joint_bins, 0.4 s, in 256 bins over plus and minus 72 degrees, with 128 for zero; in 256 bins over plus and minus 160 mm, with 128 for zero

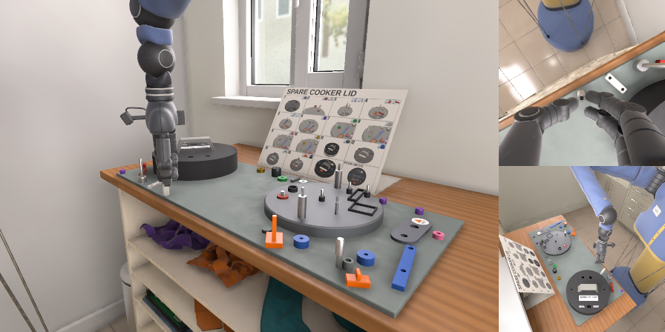R joints 106 19 -112 133 -65 -2 125, 500 12 57, 1 5 -100, 25 97 6, 10, tips 0 -17 174, 15 15 176, -15 15 176. Torso joints 720. Base. Camera 362 -701 278, 43 86 -27, 89 -45 -1

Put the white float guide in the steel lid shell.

126 127 127 127 128 126 128 35 128 128 128 128 128 128 128 128 128 128 128 128 128
